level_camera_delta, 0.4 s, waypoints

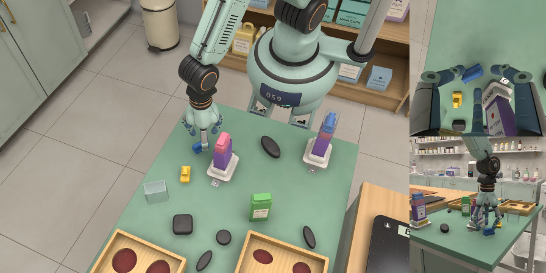R -35 811 605, 1 100 1, 90 0 -43, 55, tips 0 -35 147, 31 18 147, -30 18 146. Camera 1678, -3 80 60, 100 4 0

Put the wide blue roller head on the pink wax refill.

R501502500500500500494t500506500i495497500m505497500
